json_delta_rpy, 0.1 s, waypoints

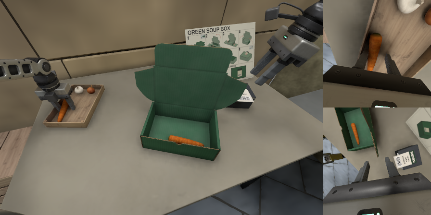R 523 -200 251, 1 31 -95, 100 -1 0, 45. L 472 530 22, 0 1 -100, 34 -94 -1, 47. Base. Head 11 46. Camera 119 15 480, 68 13 -72, 19 -98 0

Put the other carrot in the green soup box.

{"right": {"position": {"x": -0.1, "y": 0.0, "z": 0.2}}, "left": {"position": {"x": 0.7, "y": -0.3, "z": 0.5}, "rotation": {"roll": -0.5, "pitch": -0.3, "yaw": 0.0}}, "head": {"pan": -0.1, "tilt": -0.2}}
